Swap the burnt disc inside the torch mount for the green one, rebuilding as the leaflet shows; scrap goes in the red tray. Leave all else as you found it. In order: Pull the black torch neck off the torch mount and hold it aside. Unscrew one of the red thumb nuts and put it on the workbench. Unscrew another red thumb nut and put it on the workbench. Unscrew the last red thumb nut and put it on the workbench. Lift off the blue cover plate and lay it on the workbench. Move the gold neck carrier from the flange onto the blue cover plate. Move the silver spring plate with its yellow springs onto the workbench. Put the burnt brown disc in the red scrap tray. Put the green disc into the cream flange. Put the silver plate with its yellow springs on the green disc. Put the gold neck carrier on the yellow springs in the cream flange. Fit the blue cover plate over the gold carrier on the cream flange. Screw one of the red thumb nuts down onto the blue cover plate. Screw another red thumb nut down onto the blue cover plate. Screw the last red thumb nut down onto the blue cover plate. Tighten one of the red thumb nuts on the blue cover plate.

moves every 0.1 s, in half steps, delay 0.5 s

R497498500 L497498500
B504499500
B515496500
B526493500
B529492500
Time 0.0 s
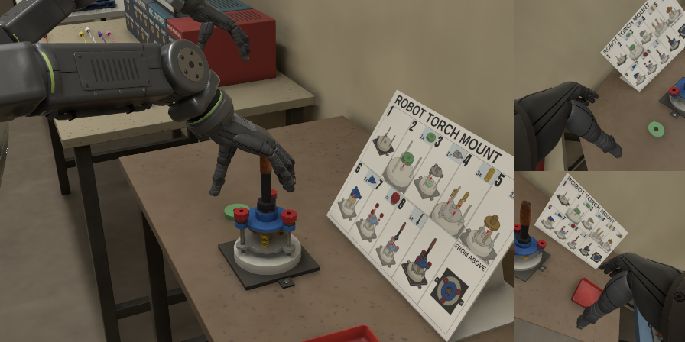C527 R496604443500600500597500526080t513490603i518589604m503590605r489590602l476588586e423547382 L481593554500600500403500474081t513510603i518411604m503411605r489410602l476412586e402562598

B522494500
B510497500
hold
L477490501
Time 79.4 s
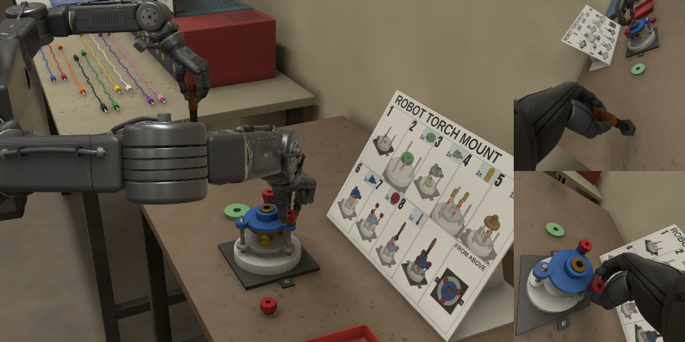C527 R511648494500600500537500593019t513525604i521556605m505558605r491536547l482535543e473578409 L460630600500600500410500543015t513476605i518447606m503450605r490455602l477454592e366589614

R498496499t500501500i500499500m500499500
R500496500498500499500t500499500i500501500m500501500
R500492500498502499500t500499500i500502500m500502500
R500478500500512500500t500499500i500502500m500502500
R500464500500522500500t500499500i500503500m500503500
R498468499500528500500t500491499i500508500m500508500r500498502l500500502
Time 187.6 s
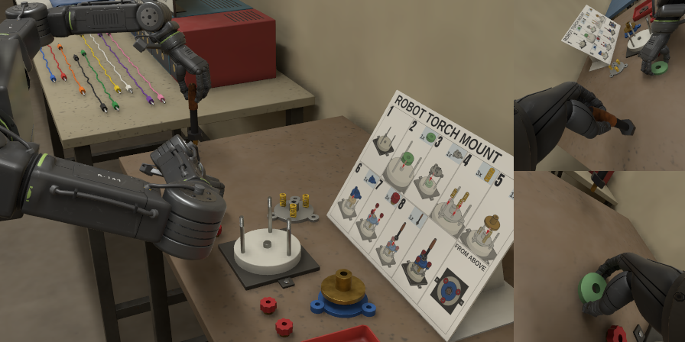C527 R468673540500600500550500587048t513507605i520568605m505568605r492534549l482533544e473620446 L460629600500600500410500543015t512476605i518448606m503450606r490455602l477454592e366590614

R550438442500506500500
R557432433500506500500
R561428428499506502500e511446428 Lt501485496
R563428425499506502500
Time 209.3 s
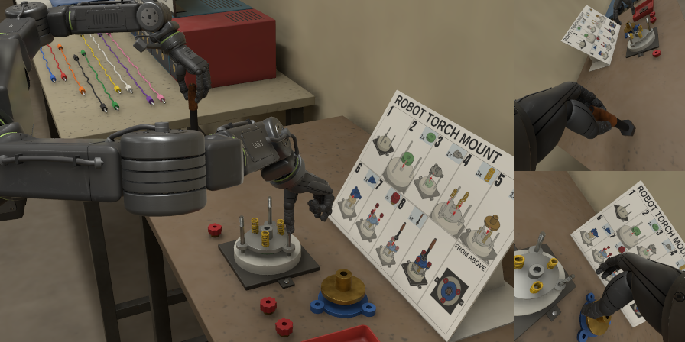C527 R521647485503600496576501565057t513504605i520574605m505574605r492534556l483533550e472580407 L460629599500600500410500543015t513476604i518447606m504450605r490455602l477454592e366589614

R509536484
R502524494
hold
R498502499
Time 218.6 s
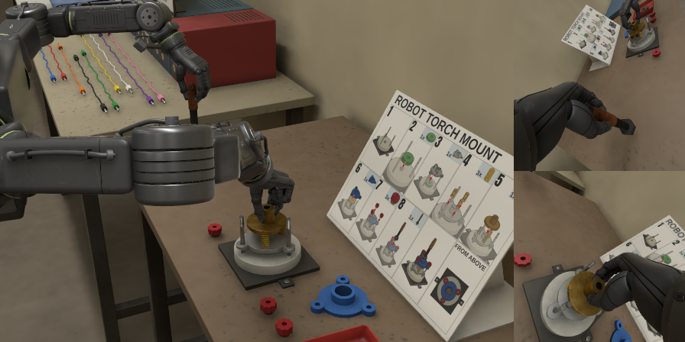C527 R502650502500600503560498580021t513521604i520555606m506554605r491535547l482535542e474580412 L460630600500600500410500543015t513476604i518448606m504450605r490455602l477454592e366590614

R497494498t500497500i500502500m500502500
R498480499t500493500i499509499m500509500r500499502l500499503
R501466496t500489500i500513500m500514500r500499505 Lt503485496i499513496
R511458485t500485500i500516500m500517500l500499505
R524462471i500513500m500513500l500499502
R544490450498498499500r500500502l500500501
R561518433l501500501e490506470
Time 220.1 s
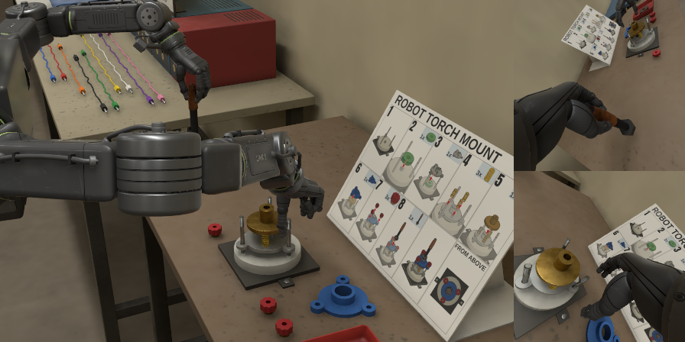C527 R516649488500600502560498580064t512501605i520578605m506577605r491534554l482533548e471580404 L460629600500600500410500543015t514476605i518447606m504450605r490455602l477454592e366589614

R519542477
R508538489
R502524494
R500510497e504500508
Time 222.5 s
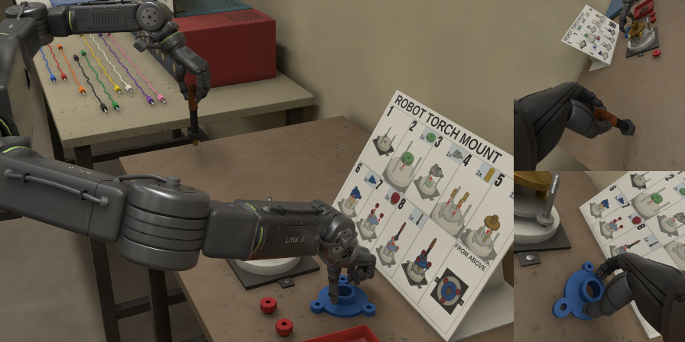C527 R535670469500600500559500581052t512507605i520573605m506571605r491534555l482533550e472595404 L460629600500600500410500543015t514476605i518447606m504450605r490455602l477454592e366589614

Rt500499500i500495500m500495500
Ri500495500m500499500
Ri500497500
Rt501511499m499496499r500500499l501500500
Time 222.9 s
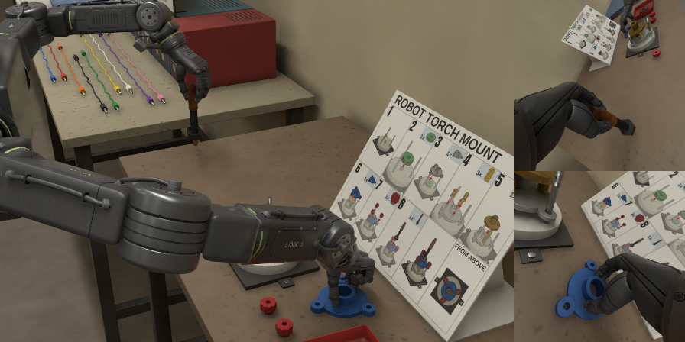C527 R534672469500600500559500581042t513512605i520567605m506565605r491534555l482533550e472596404 L460629599500600500410500543015t514476605i518447606m504450605r490455602l477454592e366589614

Rt501519497i499494498m499491497r500500497l501500498
hold
Rt501518497i499491498m500490497l501500498
Rr500500498l501500498
Rr500500498
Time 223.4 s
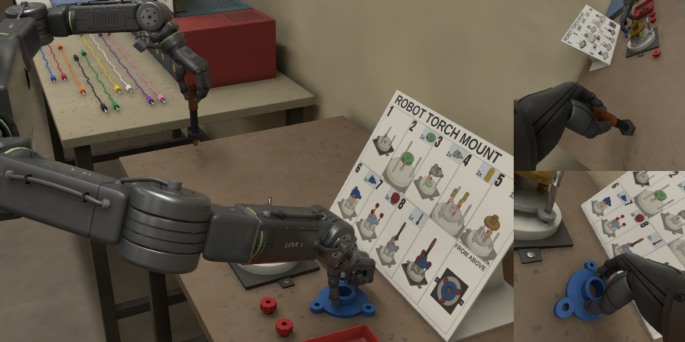C527 R535672469500600500559500581039t512510605i520562606m506562606r491534555l482533550e472596404 L460629600500600500410500543015t513476605i518447606m504450605r490455602l477454592e366589614

Rt501519496r500500498l500500498
Ri499491498r500500498l500500498
Rt501520496m500490497r500500498
R498492499i499490498r500501498l500500498
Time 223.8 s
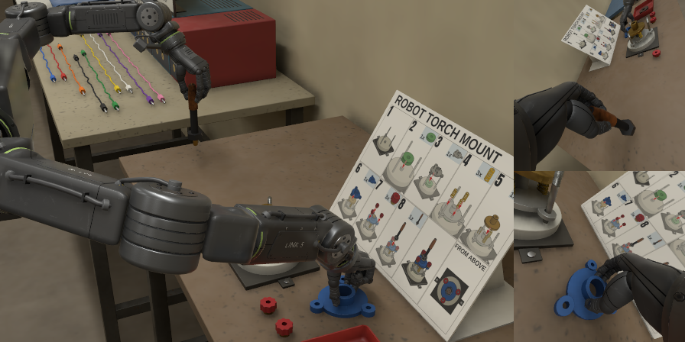C527 R534672469500600500559500581035t513514604i520562605m505561605r491534553l482533548e472596404 L460629599500600500410500543015t513476605i518447606m503450605r490455602l477454592e366589614

R498486499m500489497r500501498
R498480499t501521495l500501499
R496474499r500501499
R490460503t501522495i499489498r500501499
R486446509t501523495m500488496l500501499
R480436517r500501499
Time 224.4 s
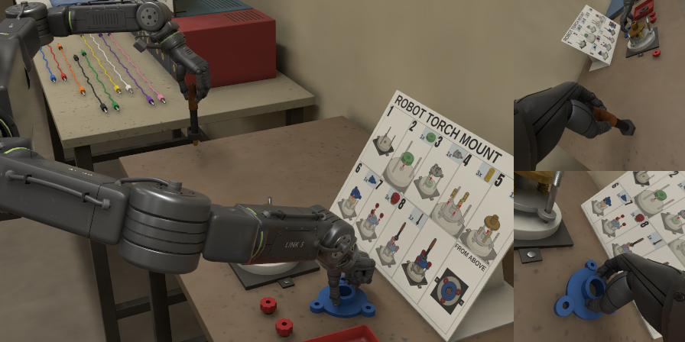C527 R534671469500600500559500581035t513514605i520561605m505561605r492534549l482533544e472596404 L460629599500600500410500543015t513476605i518447606m504450605r490455602l477454592e366589614

R472436524t502523494e500456500
R466436530
R464436533
R464436533
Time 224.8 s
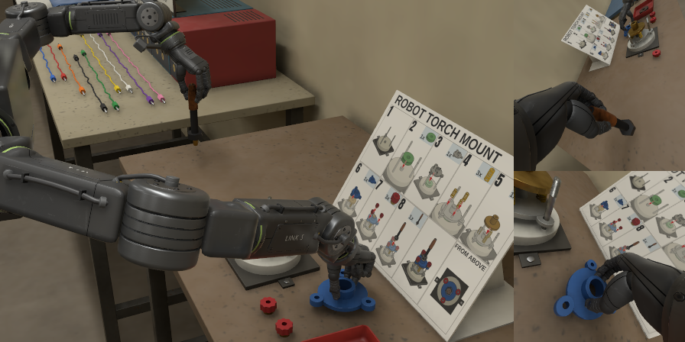C527 R534667469500600500559500581034t513514604i520561605m505561606r492535548l482534543e471594403 L460629599500600500410500543015t513476605i518447606m504450605r490455602l477454592e366589614

R462436534
R460436538
R455436541500502500500
R444438553e500456520
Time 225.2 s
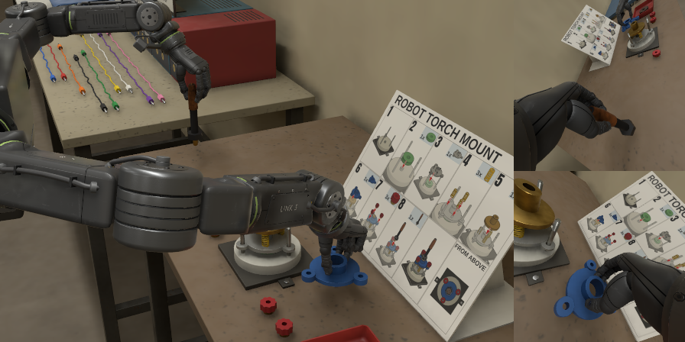C527 R530656473500600500559499581034t512514604i520561605m506561606r492536547l482535542e471586402 L460629599500600500410500543015t513476605i518447606m504450605r490455602l477454592e366589614

R434446563e503456527
R430462565e507462535 Lt503485496
R434480563e510474537
R439494557e512484538
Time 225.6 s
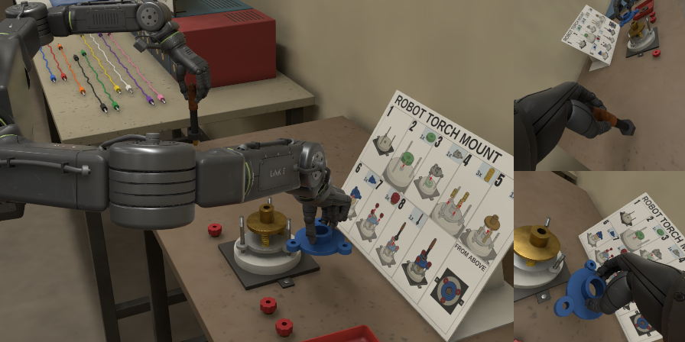C527 R524645480500600500559500581034t512514604i520561605m506561606r492536547l482535542e470580401 L460629599500600500410500543015t513476605i518447606m504450605r490455602l477454592e366589614

R446504550e512492538
R457518538e512502534
R469528525e511508528
R485530511e510514517
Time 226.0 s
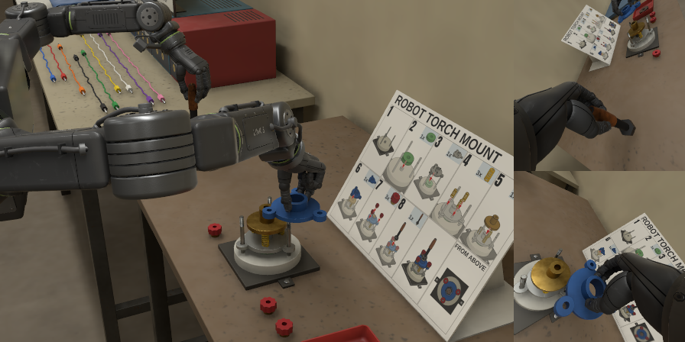C527 R513636490501600500560500580034t512514604i520561605m506561606r492536547l482535542e470572405 L460629600500600500410500543015t513476605i518447606m503450605r490455602l477454592e366589614

R493522502
R497510498
hold
hold
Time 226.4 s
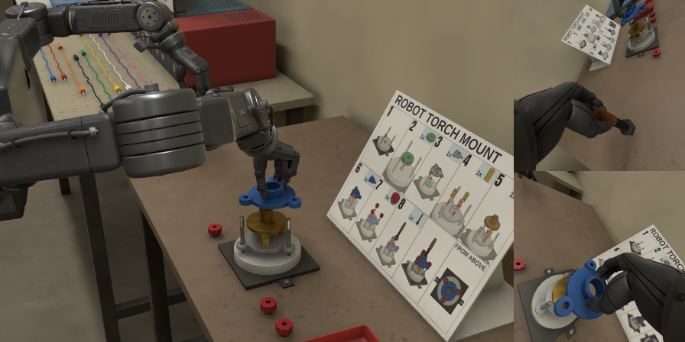C527 R504636500501600500560500580034t512514604i520561605m506561606r492536547l482535542e472570411 L460630600500600500410500543015t513476605i518447606m504450605r490455602l477454592e366590614

hold
hold
R500500497
R500502497
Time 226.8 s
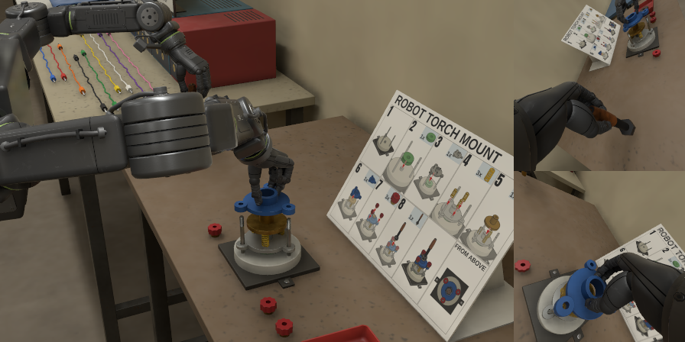C527 R502641502500600500560500580034t512514604i520561605m506561606r492536547l482535542e473572413 L460629600500600500410500543015t513476605i518447606m504450605r490455602l477454592e366589614

R500504497t503523494i498488497
R500504497
R498504496
R497504498
R497504498
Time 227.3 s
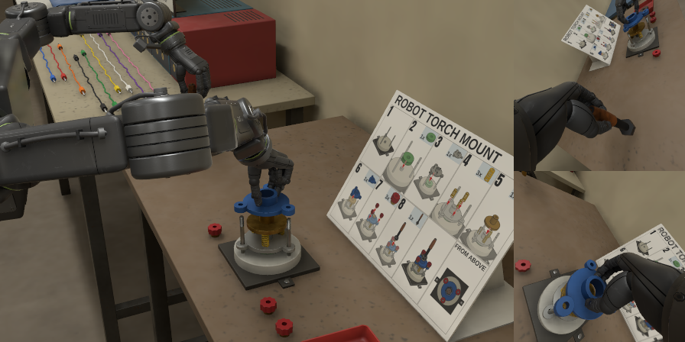C527 R502641502500600500560500580034t512514604i520561605m506561606r492536547l482535542e473572413 L460630600500600500410500543015t513476605i518447606m504450605r490455602l477454592e366589614

R498504499
R500504497
R500504497
hold
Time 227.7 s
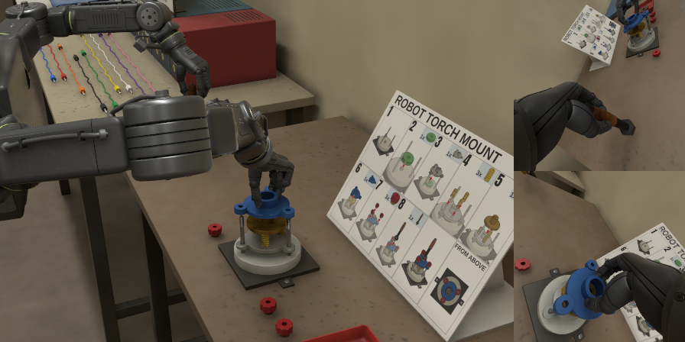C527 R502643502500600500560500580034t514514604i520561605m506561606r492536547l482535542e473573413 L460630600500600500410500543015t513476605i518447606m504450605r490455602l477454592e366589614

R497500498
Rt501523494
hold
hold
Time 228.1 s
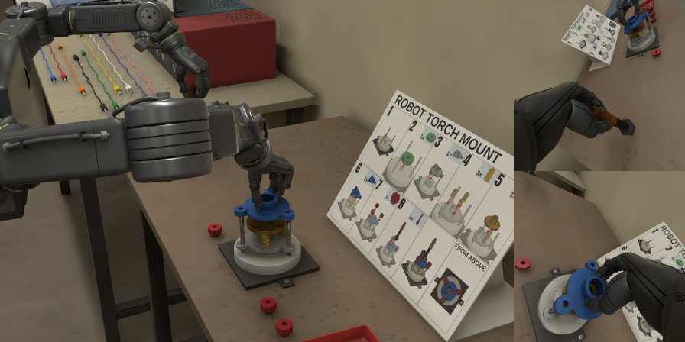C527 R502644502500600500560500580034t514514604i520561605m506561606r492536547l482535542e473573414 L460630600500600500410500543015t513476605i518447606m504450605r490455602l477454592e366589614

R498500496500496500500
R498502496500492500500
R500506497500492500500
R500508497
R500510497t500523494
R497510498501498498500
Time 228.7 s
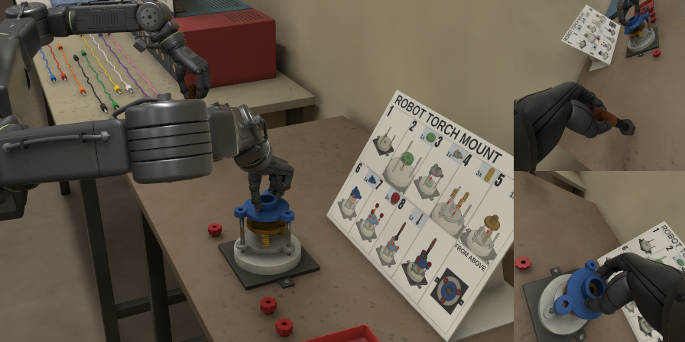C527 R502644502500600500560500580034t514514604i520561605m506561606r492536547l482535542e474574414 L460630600500600500410500543015t513476605i518447606m504450605r490455602l477454592e366589614

R497512498
R497512498
R498510496
R498508496 Lt501485495
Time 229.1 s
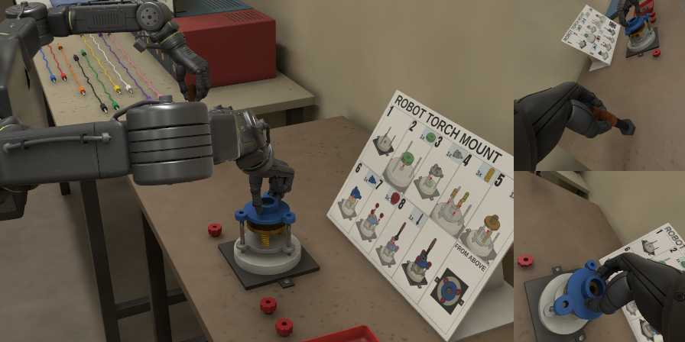C527 R502645502500600500556500583034t514514604i520561605m506561606r492536547l482535542e474574414 L460629600500600500410500543015t513476605i518447606m504450605r490455602l477454592e366589614

R498506496
R498504499
R498502499
hold
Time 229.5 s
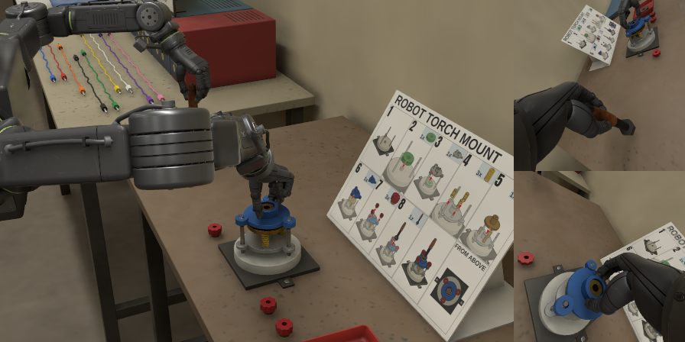C527 R502648502501600500556499583034t513514604i520561605m506561606r492536547l482535542e474576414 L460630600500600500410500543015t513476605i518447606m504450605r490455602l477454592e366589614

R498500496
hold
hold
R498502496t500512498i499494499m500494498
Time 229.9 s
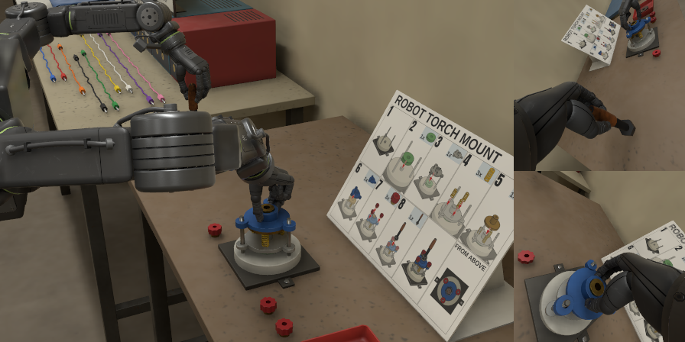C527 R502649502501600500556499583034t513514604i520561605m506561606r492536547l482535542e474577414 L460630600500600500410500543015t513476604i518447606m503450605r490455602l477454592e366589614

Rt500499500i500499500m500499500
Ri500501500m500501500
R497500498t500499500i500501500m500502500
R498498499t500499500i500502500m500502500
R498492499t500498500i500503500m500503500
R500476497t500492500i500508500m500509500r500499503l500499503 Lt503486496
R498460493500502500500i500509500m500510500e494476495
R497452470500504500500t500496500r500498506l501498505e485470474
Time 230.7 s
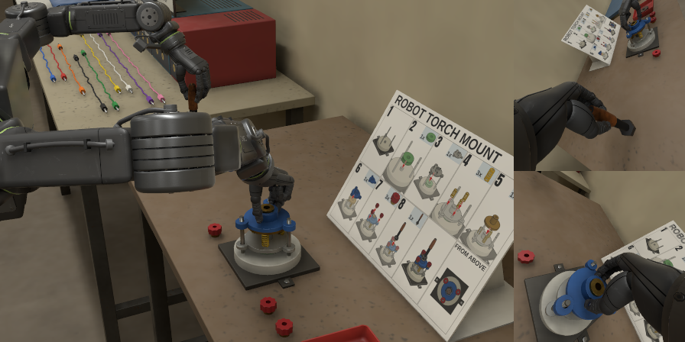C527 R502650502501600500556499583037t513512604i520562606m506562606r492536547l482535542e474577414 L460630600500600500410500543015t513476604i518447606m503450605r490455602l477454592e366589614

R497456443500508500500r500500503l500499502e475474449
R498474409500512500500r500500503l500500501e465492422
R499500387499516502500r500500502l500500501e459510410
R499534380499518502500e456524408
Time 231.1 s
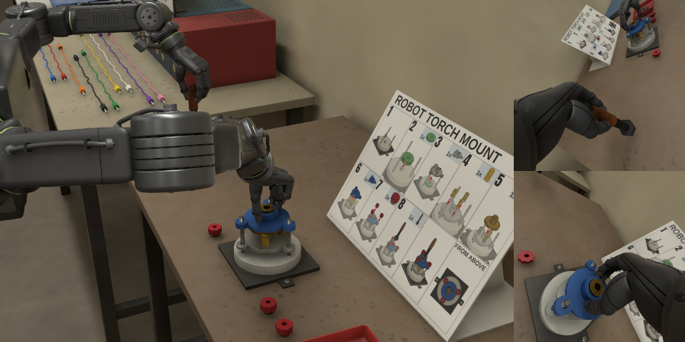C527 R502649502501600500556499583045t513509604i520567606m506566606r492536548l482535543e474577414 L460630600500600500410500543015t513476604i518447606m503450605r490455602l477454592e366589614

R499562387500516503500e459550418
R497580399499514502500r500500501l500500501e462564427
R499586410499512502500l500500501
R498580429500510500500l500500501
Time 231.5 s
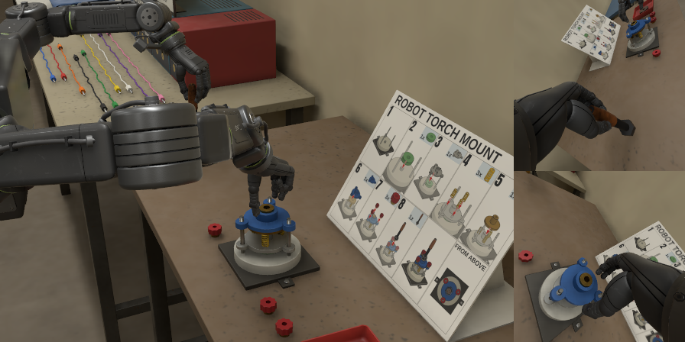C527 R502641494501600500559499581056t513505604i520573606m506574606r492535553l482533547e470572405 L460630600500600500410500543015t513476604i518447606m503450605r490455602l477454592e366589614

R498570449500508500500r500499501l500500501
R497558470
R498548486l501500501
R499530494
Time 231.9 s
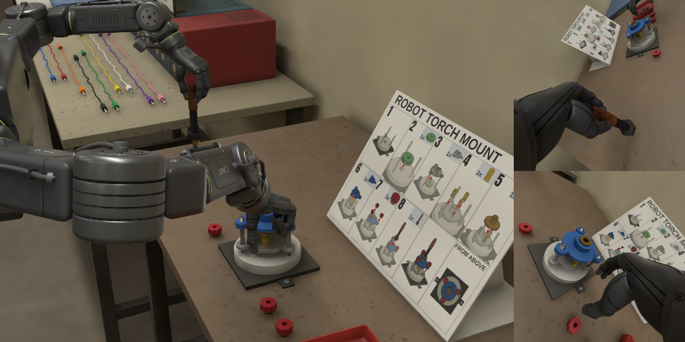C527 R502650474500600501567500574056t513505604i520573606m506574606r492534554l482533548e462580390 L460629599500600500410500543015t513476604i518447606m503450605r490455602l477454592e366590614

hold
hold
hold
R497504498t500504500i500498500m499497500
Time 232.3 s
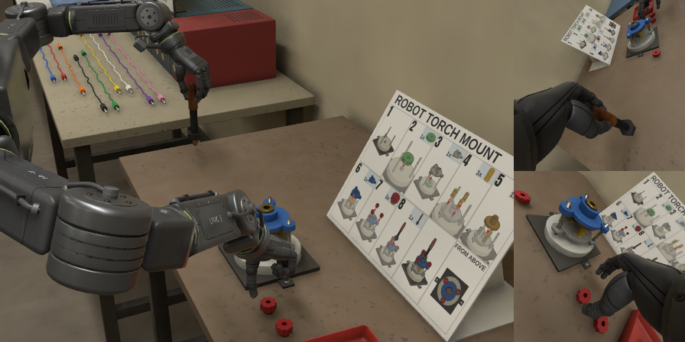C527 R502663464500600500571500571056t513505604i520573606m506574606r492534556l482533549e458588384 L460629599500600500410500543015t513476604i518447606m503450605r490455602l477454592e366590614

R497512498t500506500i500496500m499495500
R498518499i500496500m500495500
R498518499t500505500i500496500m500495499
R498518499t500504500i500495500m500494499
R498516499t500504500i500495500m500495500
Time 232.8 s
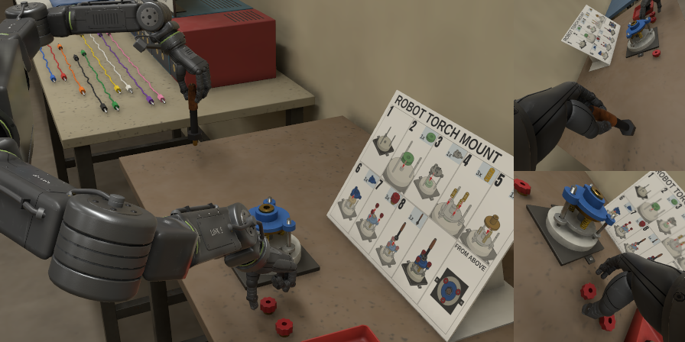C527 R502667463500600500571500571056t513505604i520573606m506574606r492533556l482533550e459590384 L460629599500600500410500543015t513476604i518447606m503450605r490455602l477454592e366590614

Rt500504500i500495500m500495500
Rt500504500i500494500m500495500
Rt500504500i500494500m500495500
Rt500504500i500494500m500495500
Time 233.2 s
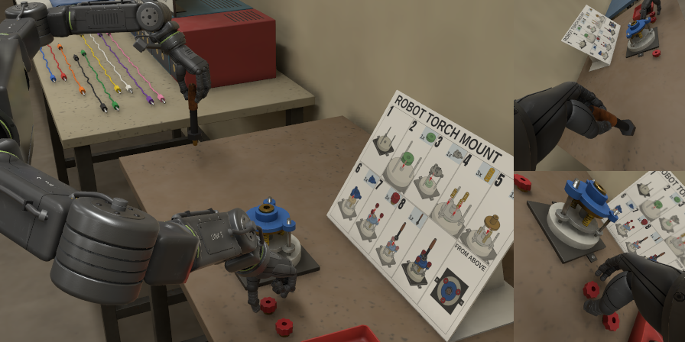C527 R502670463500600500571500571045t513511604i520569606m505568606r492533556l482533550e459591385 L460629599500600500410500543015t513476604i518447606m503450605r490455602l477454592e366590614

Rt500504500i500494500m500495500
Rt500504500i500494500m500495500
Rt500504500i500494500m500495500
Rt500499500i500499499m500495500
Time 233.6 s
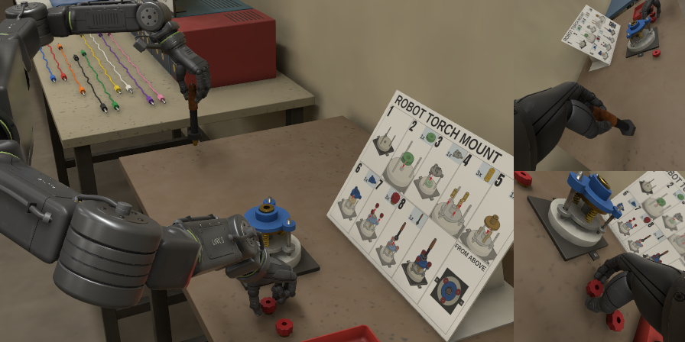C527 R502672463500600500571500571034t513516604i520562606m505561605r492533556l482533550e460592385 L460629599500600500410500543015t513476604i518447606m503450605r490455602l477454592e366590614

R497500498t500508498i499495498m500497498r500500499
Rt501517495i499492497m500495497r500500498l500500498
Rr500500497
Rt502516496
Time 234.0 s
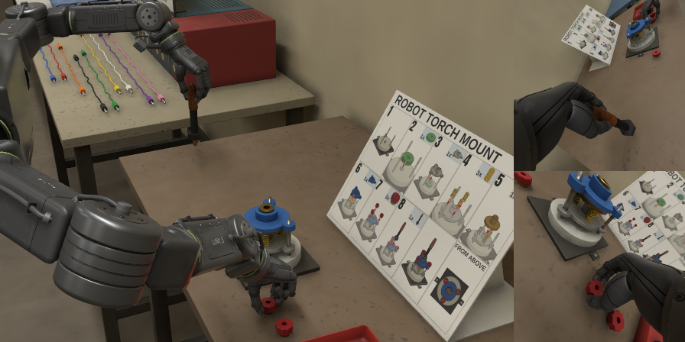C527 R502672463500600500571500571024t513519605i520556606m505555605r492533556l482533550e460592385 L460629599500600500410500543015t513476604i518447606m503450605r490455602l477454592e366590614

Rt502515497i498492498r500500498l500500498
Rm499494498r500500498
Ri498491498r500500498l501500498
hold
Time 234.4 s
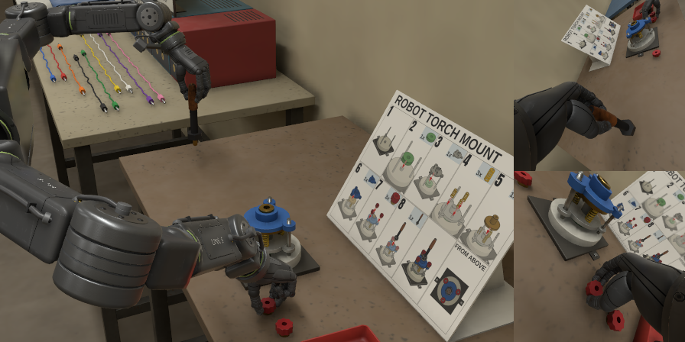C527 R502672463500600500571500571021t512520604i520554605m505553605r492533555l482533549e460592385 L460629599500600500410500543015t513476604i518447606m503450605r490455602l477454592e366590614

Rt502515496r500500498l500501498
R498496499t502516495i499490497r500500498l500500498
R497480500m500493497r500500498l500500498
R498462503r500501498l500501499
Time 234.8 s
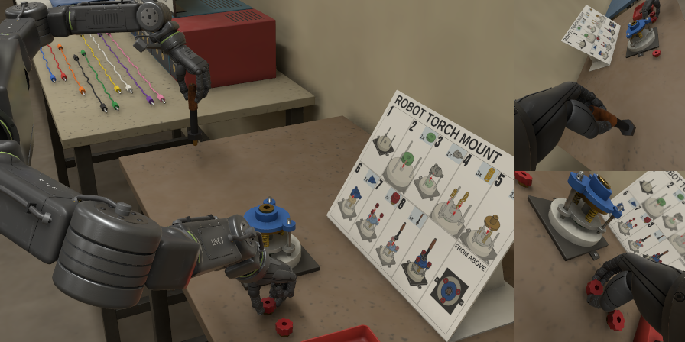C527 R502672463500600500571500571021t512521604i520555605m505554605r492533552l482533547e460592385 L460629599500600500410500543015t513476604i518447606m503450605r490455602l477454592e366590614

R495450511500490500500t502517495l500501499
R490446520500476500500
R485448534500452500500i498489496r499501499l500501499e509472512
R481450546500432500500t502518495e516480522
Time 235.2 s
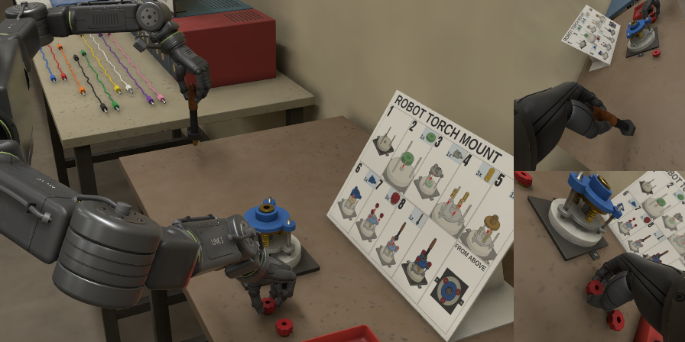C527 R502672463500600500571500571021t513521604i520555606m505554605r492533550l482534545e460592385 L460629599500600500410500543015t513476604i518447606m503450605r490455602l477454592e366590614

R481450556500418500500t502520494i497488496m500492496e522486531 Le502498501
R481448560500414500500r500501500e530490540
R478446563502412501500m500492497
R474446565502410501500r500501500
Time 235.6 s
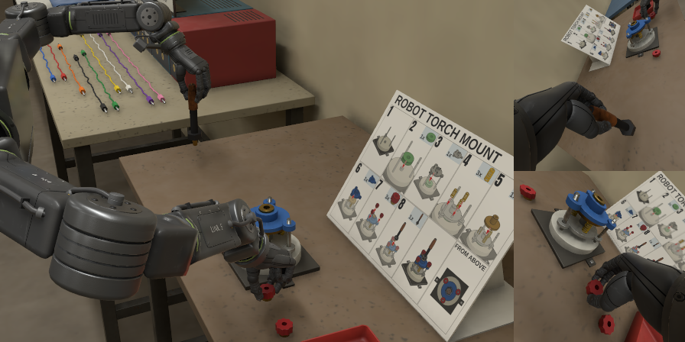C527 R501666464500600500568500573020t513521604i521554606m505554605r492534548l482534543e459588385 L460629599500600500410500543015t513476604i518447606m503450605r490455602l477454592e366590614

R474446565502410501500
R474446565502410501500
R475448564502412501500e543504586
R476452559502414501500e540496594
